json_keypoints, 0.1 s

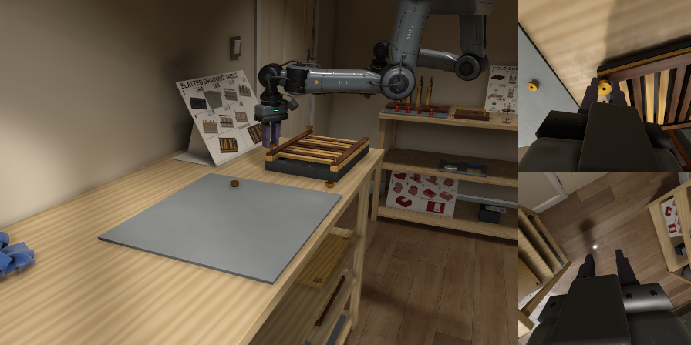R 408 -378 144, 29 -20 -94, -10 -98 18, 40. L 391 419 90, 0 0 -100, -32 -95 0, 25. Base. Camera -403 1560 469, 56 -76 -32, -80 -59 0
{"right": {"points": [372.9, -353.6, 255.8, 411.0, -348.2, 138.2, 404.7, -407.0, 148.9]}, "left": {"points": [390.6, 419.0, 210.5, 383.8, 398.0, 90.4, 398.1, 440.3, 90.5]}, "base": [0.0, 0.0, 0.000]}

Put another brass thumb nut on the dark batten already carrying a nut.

{"left": {"points": [390.6, 418.9, 206.5, 387.6, 409.4, 86.4, 394.2, 428.9, 86.5]}, "base": [-0.1, 0.2, 0.000]}
